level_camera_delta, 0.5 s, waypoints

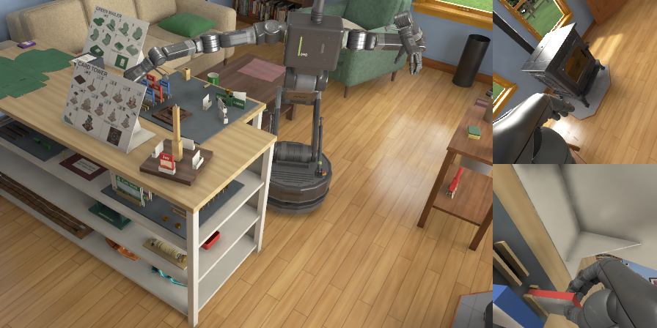R -507 1092 2007, -48 81 34, -57 0 -82, 7, tips 15 36 125, 24 59 125, 7 59 126, -10 43 56, -22 42 51. L 823 889 2016, 0 100 0, -44 0 90, 96, tips 15 12 123, 21 -106 124, 4 -106 125, -13 -107 122, -28 -104 102. Base. Camera 1183, 4 60 80, 100 -7 0

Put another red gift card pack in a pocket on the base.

R499455500500500500493t502513496i499494498m499493497r500501500l501499501 B500500500
